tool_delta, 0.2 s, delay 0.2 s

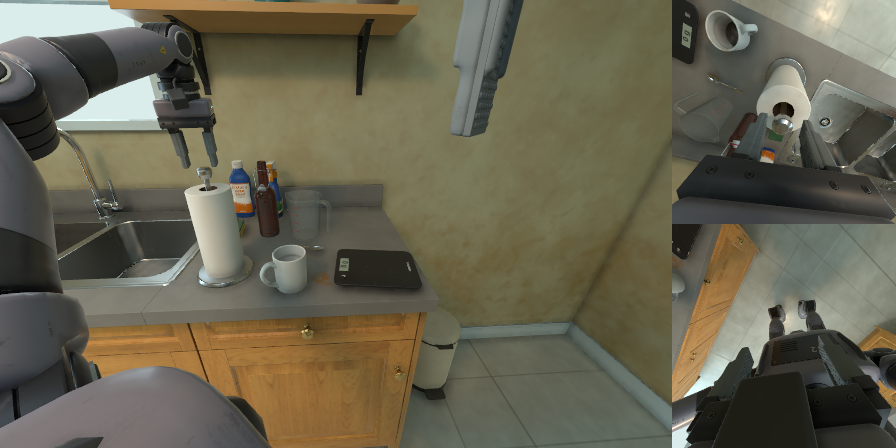R 108 2 102, 0 100 0, 75 0 -66, 94. L -300 110 557, -2 99 12, -97 1 -24, 46. Camera 1325, 0 43 90, 100 0 0

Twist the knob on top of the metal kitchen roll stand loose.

R500500500 L490499531500507497500
